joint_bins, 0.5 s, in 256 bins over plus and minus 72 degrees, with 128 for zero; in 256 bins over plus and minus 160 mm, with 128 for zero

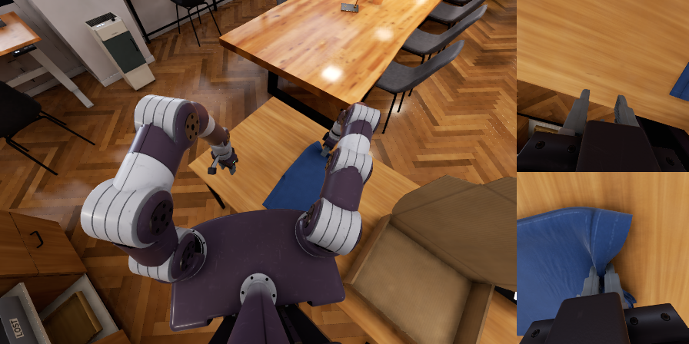R joints 32 85 -10 64 4 50 -76, 478 -435 22, -12 14 -98, 64 -74 -19, 11. L joints -20 17 52 84 1 27 -22, 398 66 131, -1 0 -100, -65 -76 1, 41. Torso joints 785. Base. Camera 6 -11 841, 45 -6 -89, -14 -99 0

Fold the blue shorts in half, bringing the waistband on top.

126 112 132 147 127 117 130 15 128 128 128 128 128 128 128 110 128 128 128 128
